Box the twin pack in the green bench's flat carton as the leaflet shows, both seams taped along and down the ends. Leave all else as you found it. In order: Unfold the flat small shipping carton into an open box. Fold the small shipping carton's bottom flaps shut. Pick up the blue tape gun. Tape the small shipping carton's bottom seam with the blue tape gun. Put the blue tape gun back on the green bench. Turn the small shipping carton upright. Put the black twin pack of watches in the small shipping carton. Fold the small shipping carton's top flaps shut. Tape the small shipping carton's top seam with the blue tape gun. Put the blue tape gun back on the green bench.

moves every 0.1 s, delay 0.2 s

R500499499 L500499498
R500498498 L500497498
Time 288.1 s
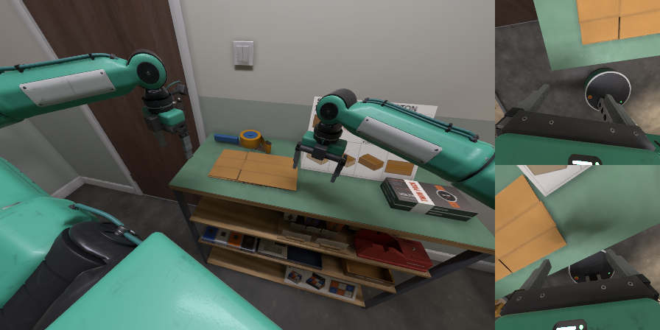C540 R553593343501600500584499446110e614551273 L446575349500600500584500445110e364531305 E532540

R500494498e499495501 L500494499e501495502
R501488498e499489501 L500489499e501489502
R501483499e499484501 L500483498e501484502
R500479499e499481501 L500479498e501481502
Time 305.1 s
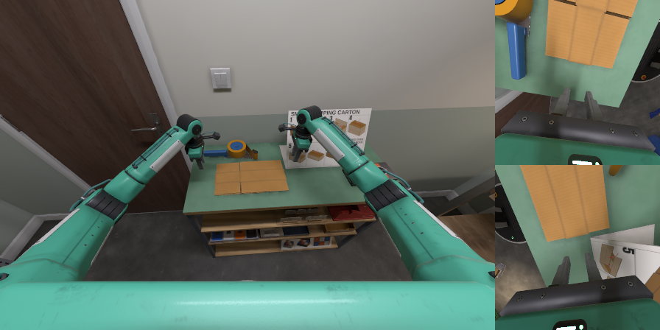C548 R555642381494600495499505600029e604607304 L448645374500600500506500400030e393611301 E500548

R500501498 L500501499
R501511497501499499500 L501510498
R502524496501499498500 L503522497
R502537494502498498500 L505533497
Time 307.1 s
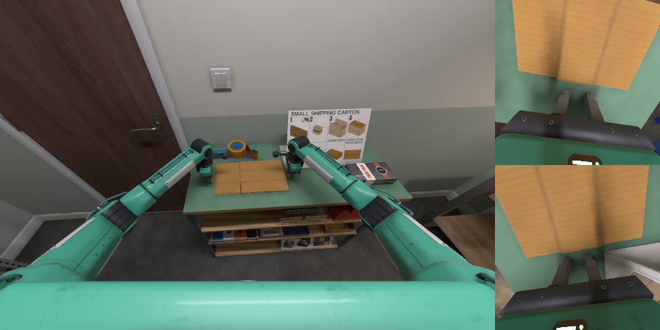C548 R554673378501600500495500600029e602617297 L454672373500600500505500400030e399621297 E500548

R498499498 L505500499
R500499499
hold
hold
hold
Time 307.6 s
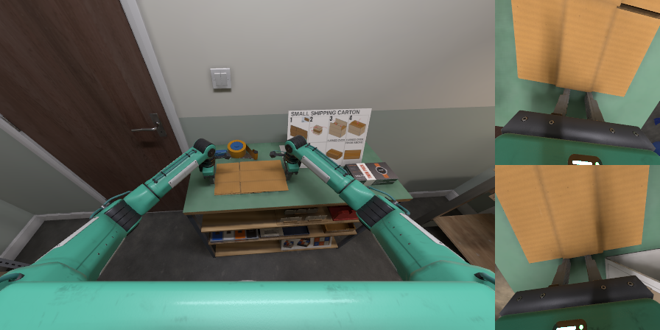C548 R552673378501600500495500600029e600618298 L457672373500600500505500400030e401621298 E500548

hold
R500498499
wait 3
R499501499 L503500499
R498501499 L505500499
R497501499500500501500
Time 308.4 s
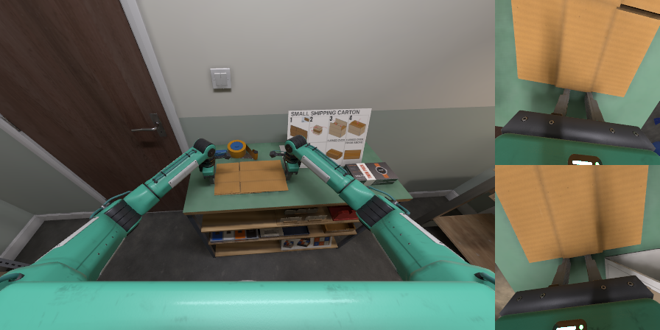C548 R551672378501600500495500600029e600618298 L457672373500600500505500400030e401621298 E500548

hold
hold
R497494499501500498500 L505500499
R496488499501500496500
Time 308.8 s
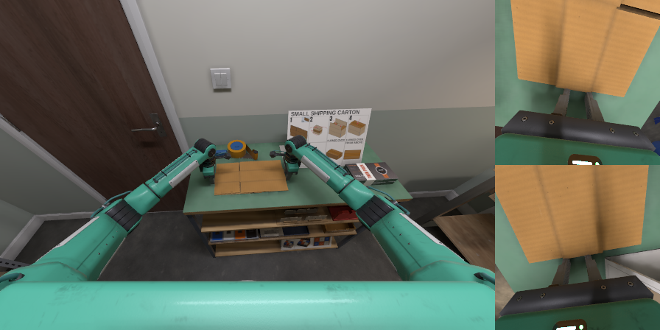C548 R551673378500600500495500600029e600618298 L457672373499600500505500400030e401621298 E500548

R494482499501500495500
R493478499500500495500 L504500499
R490475499500500495500 L503500499
R486474498501500494500 L502500499500500497500
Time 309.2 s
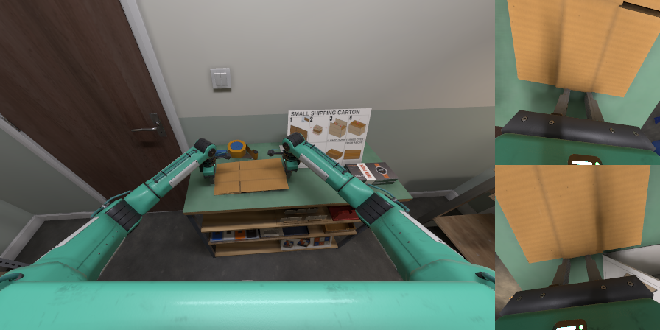C548 R551666378509600501495500600029e599615300 L457672373499600500505500400030e401621298 E500548

R482472498501500493500 L502500499500500495500
R477472498500500493500 L501499499500500491500
R471472497500500492500 L501499499501499485500
R465473496501500492500e473484520 L502498499502499478500
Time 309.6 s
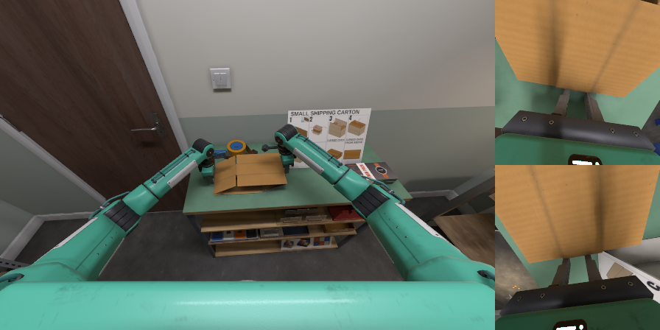C548 R547656378519598501495500600029e596612304 L456672373503600500505500400030e400621298 E500548

R460478496501500492500e472477523 L503498499502500473500
R456484496500500494500e470473524 L504498500502500469500
R455491496500500496500e470472522 L503498500502499469500
R457491497e471470520 L501498500502499472500
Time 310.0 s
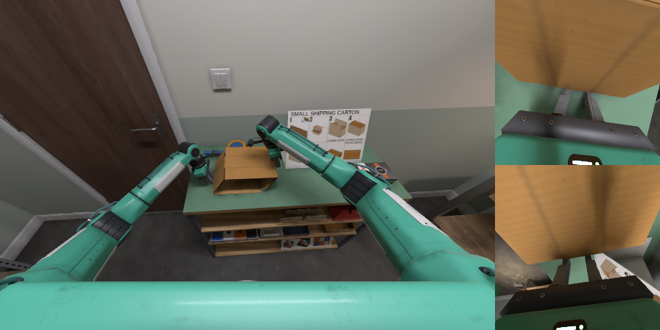C548 R534645377532595502494500600029e587605313 L457671373535594502504500400030e395624291 E500548

R460497497e471473516 L502499499501499479500
R467500497e474481511 L502499499501500485500
R496499499e498484506 L502500499501500492500
R527497500e524487501 L502500499
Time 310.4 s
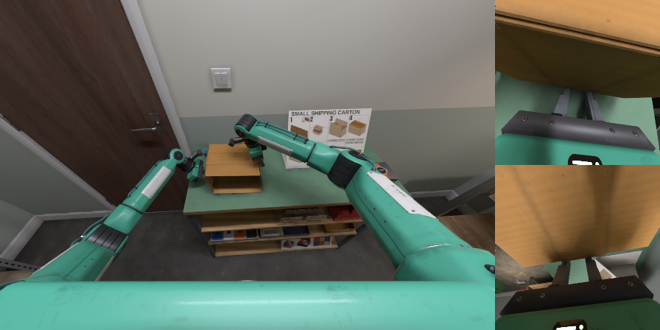C548 R515643376535594502495500600029e573591322 L458670373568573503505500400030e394631281 E500548

R547500502e538494495 L502500499
R550506502500500502500e540501491 L501499499
R545510502500500504500e537504489 L497496499
R537510501500500506500 L492494498
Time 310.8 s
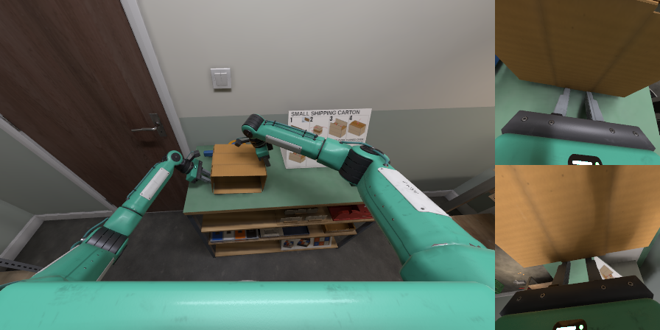C548 R527644376534594502494500600029e582588321 L458670373570572504505500400030e393631281 E500548

R528509500500500505500 L491493498
R521507500499500504500 L493494498
R511503500
hold
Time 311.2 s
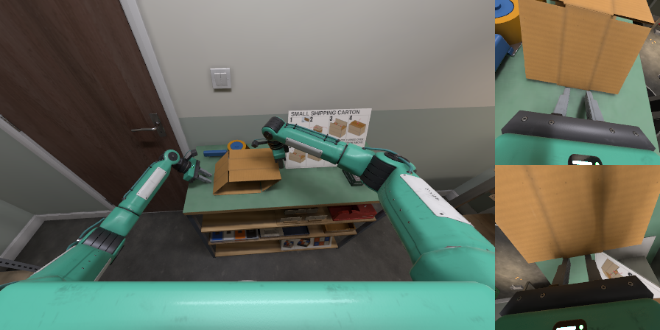C548 R541649377527596502494499600029e597590316 L455669373570572504505500400030e391630280 E500548

hold
L500499499
R501499499
R502499498501499499504 L500498498500501501503
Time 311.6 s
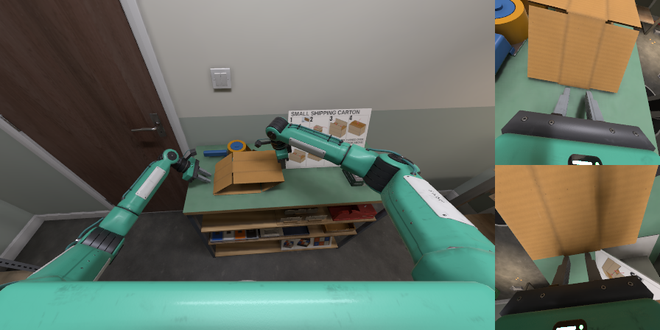C548 R543649377526597501494500600029e599590315 L454668373570572504505500400030e391630280 E500548

R504497494503495497500 L498496495504506505500
R507494490506489495500 L496493491509511509500
R511490485511482493500 L493488486514518514500
R513488482515477491500 L491485483518522518500
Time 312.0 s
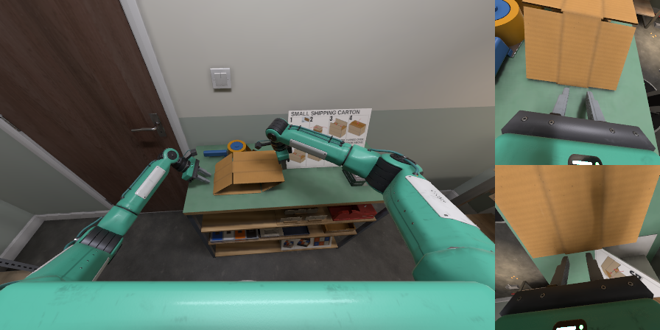C549 R544648376529596506489497599033e601590314 L454667371566575502499504400033e390629280 E500548

R513489478519473491500 L490484482522525520500
R511491477522472493500 L491484482524525520500
R507496475524474495500 L493483482526524520500
R503501473526476496500 L496484482528524520500
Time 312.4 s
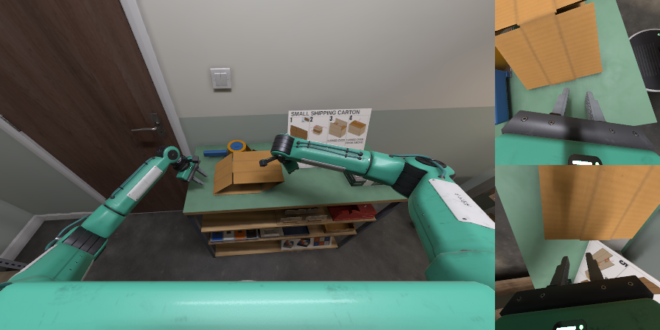C548 R549644368532586539454478586033e613587309 L449662365546588508463527411033e382625279 E500548

R499507472529478496500 L500486482529522520500
R496511472531480495500e518516476 L505487482530520520500
R491514473532482494500 L511490482531518521500
R487515475533485493500 L514493483531516521500e496507482
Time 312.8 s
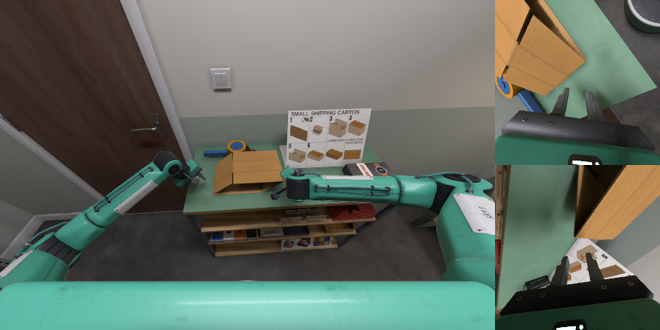C548 R549646356514555582425452545033e629590295 L449655357524589539424542451033e369619271 E500548

R481515480531487491500 L517496483531514523500e504514483
R476514488527489490500 L519496485531512524500e510518485
R476510496522492492500 L522496486531510525500e517523487
R480506500516495494500 L523497486531508527500
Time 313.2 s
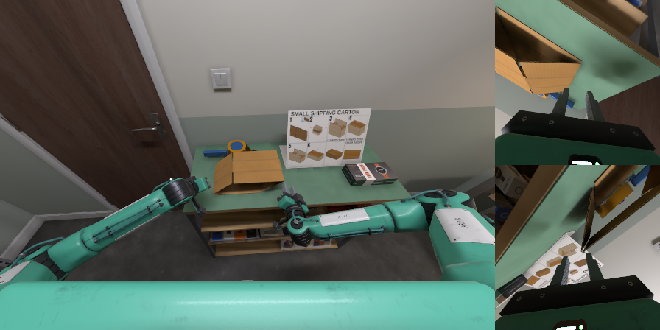C548 R542652348501519598414450510033e627600291 L455653350512572569406531484033e368621265 E500548

R488503501508497496500 L525498487530506529500
L527499489529504530500
L527501494527503529500
L525502499524502527500
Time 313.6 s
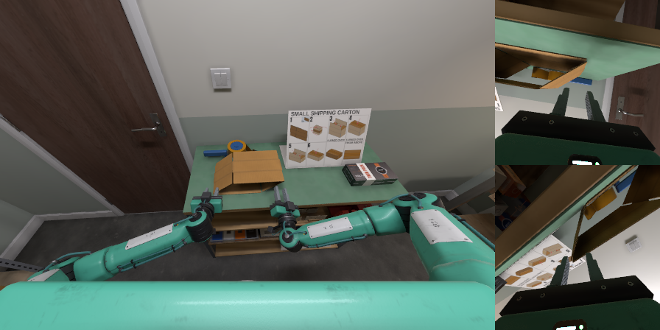C548 R536654348495500600410456495033e619607294 L465652345500537593400495502033e377631260 E500548

L520502502519501522500
L515502503513501516500
L508501501507501508500
L502500500
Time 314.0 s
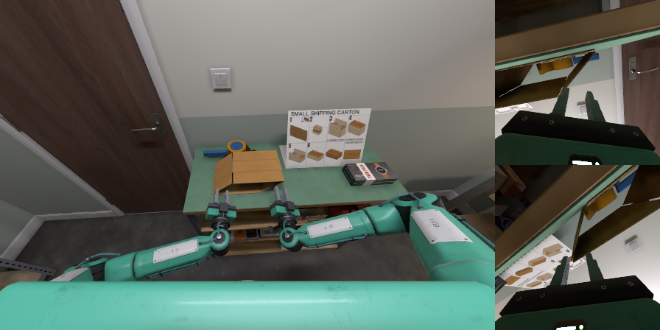C548 R535654348495500600410456495033e619607294 L475653344495504600408460497033e388639262 E500548

L499499499500500500500
hold
R500499499
hold
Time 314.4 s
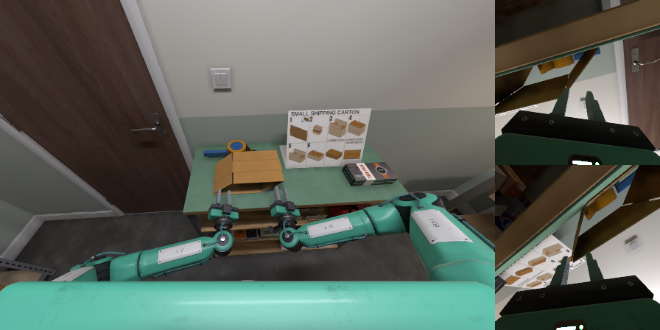C548 R536654348495500600410456495033e619607294 L476653345495500600410456496033e391640263 E500548

hold
R498506506 L497506507
R496512515 L495512516
R495510523500501500500 L496510524
R496505527e489498510 L497505528
R498501530e491494511 L497501530
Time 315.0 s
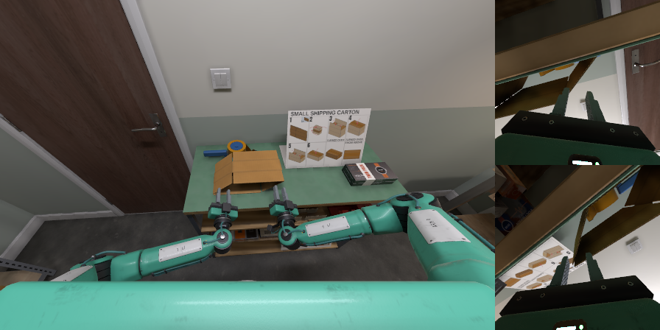C548 R535657351495500600410456495033e617608295 L475656348495500600410456496033e391639264 E500548

R498499531e492494510 L497499531
R498498532e492495510 L498499531
R498498530500500500467e492495509 L497498530500501500467
R494493518e493495508 L493493518
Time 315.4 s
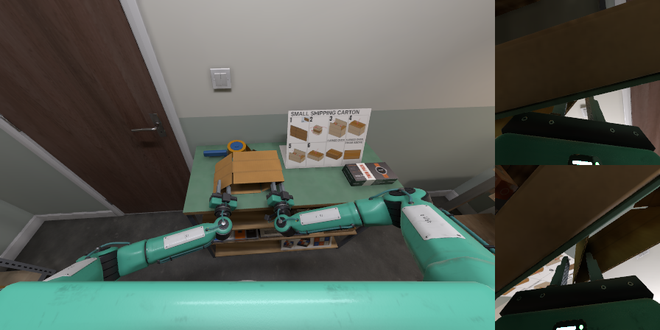C548 R534659364496500600410456496033e613607299 L474657361495500600410456495033e393638270 E500548

R488488504 L488488505
R486488497499500502500 L485487497500500502500
R488491497499500503500 L486487498500500503500
R494497498 L491492499
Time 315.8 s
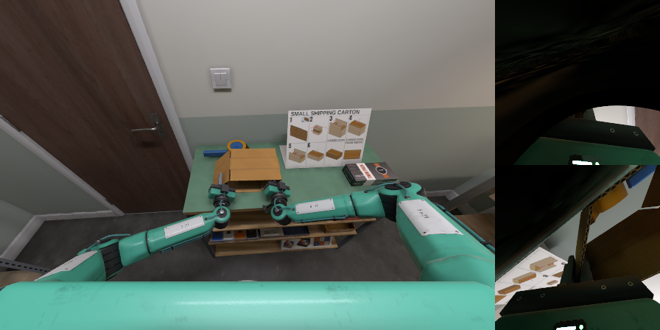C548 R530655372495499600411456495008e610605302 L471655370496500600410456496008e392635273 E500548

L496496500
hold
R503501499
R502500498499501498500 L498498499
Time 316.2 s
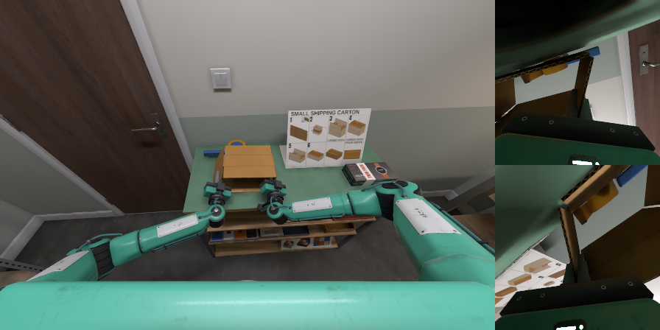C548 R526652372495499600412453495003e608605303 L468652369496500600412453497003e389633273 E500548

R501495494500501493500 L497494495501499493500
R500489490500501486500 L496489491501500486500
R499484489501501478500e499486509 L495485490502500478500e493499493
R497484490501501472500e495483512 L494484492503500472500
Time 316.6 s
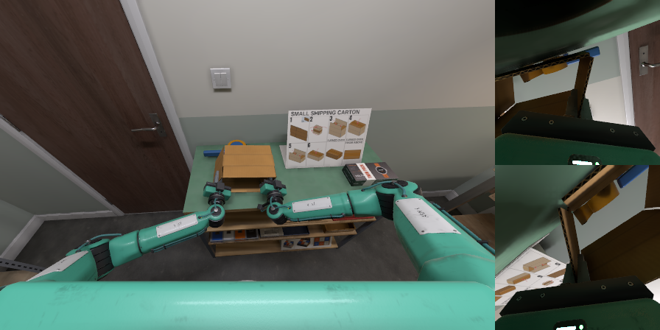C548 R526652371495499600410456495003e608605303 L468651369496501600410456497003e388633272 E500548

R496486494501502468500e492483514 L491486496503499467500
R496488497501502465500e489482515 L490487500503499464500
R497489499500502463500e487480516 L489488501503499463500
R498490499500502463500 L489488501502499463500
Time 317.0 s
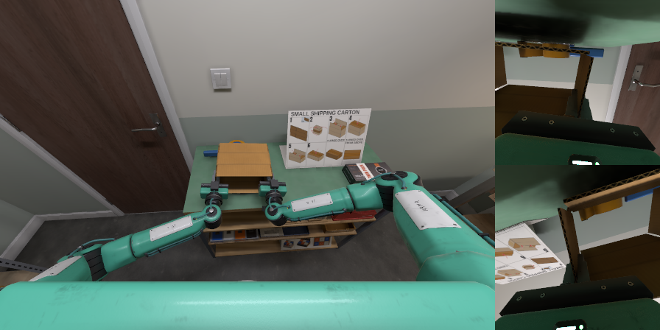C548 R524645368495499600400493495003e606598308 L466645366497501600400493498003e385634269 E500548

R498492499499502463500 L488490501501498463500
R499492500499502463500 L487490502500497463500
R500492500498502463500e493486508 L486491502499497463500
R502492500496503467500e497489505 L486491502497497467500
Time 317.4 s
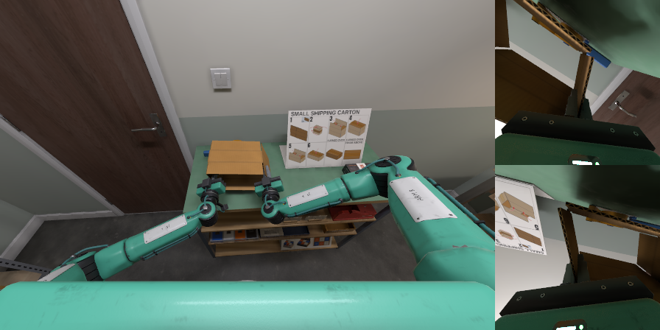C548 R519641368495502600414551495003e599587316 L464641366500502600414551499003e384636262 E500548

R502490499489505489500e503491502 L484489502488499489500
R500490499480508512500e510494498 L483486503479502513500e474470525
R499490499475511523500e514497495 L482485503474505524500
R498490499473512525500e513497495 L482487502473507526500
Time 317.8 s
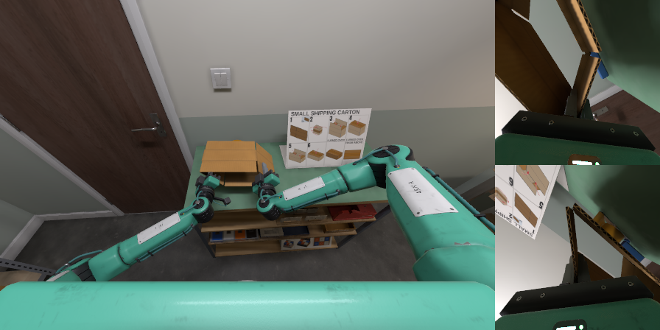C548 R516636368498515599430570488003e600584317 L461637367503515599430571491003e379631265 E500548

R497492498471514522500 L483490502471510523500
R496494498469516519500 L483492502469512520500
R494496497467517517500 L482493501468513517500
R492497497466517515500 L482495501467513516500
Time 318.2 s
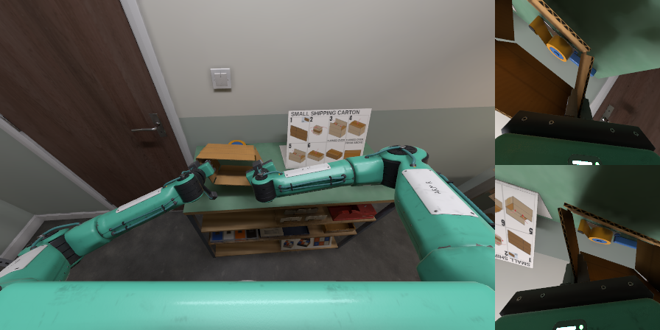C548 R513633368501548588410539479003e602583316 L456633368505549587410539483003e372617277 E500548

R492500498464515511500 L483499502465512513500
R492504499463512508500 L485503503464509510500
R493507501464509505500 L487506504465506506500
R495509502467505502500 L489508504467503503500
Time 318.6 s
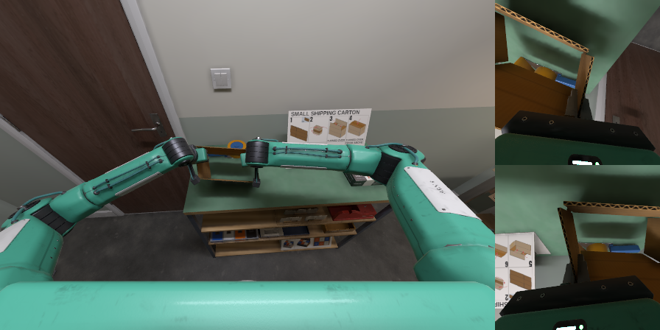C548 R508632368502584554401509489003e598583318 L450632369504585553401510492002e371601290 E500548

R496508501473503501500e475498508 L492507503473501501500
R498505499480502500500e480497506 L494504501481501501500
R500502498489501500500e488498504 L496501499490500501500
hold
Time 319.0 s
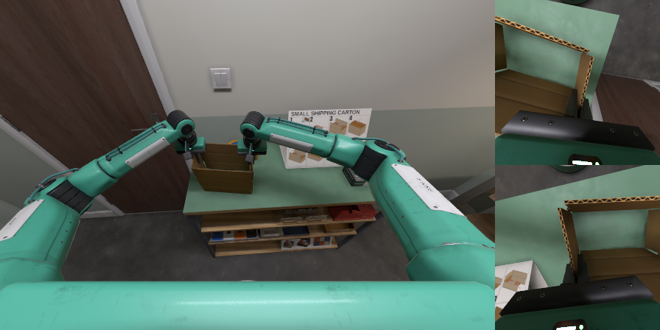C549 R504636369500600510400500495003e588583321 L446636371501600509400502497002e379596301 E500548

hold
hold
hold
B501496490
